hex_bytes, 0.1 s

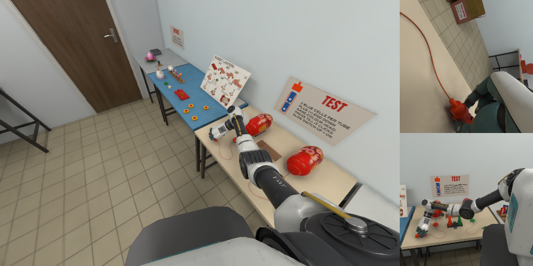R 91 672 544, -26 88 41, -84 0 -54, 8, tips 15 29 124, 15 61 125, 6 44 72, -10 40 64, -21 40 57. Base. Camera 690, 0 76 65, 100 0 0

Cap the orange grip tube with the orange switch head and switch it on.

7F78017F1800800800FFF8008008008008008008018017F18018007F0800800800800800800
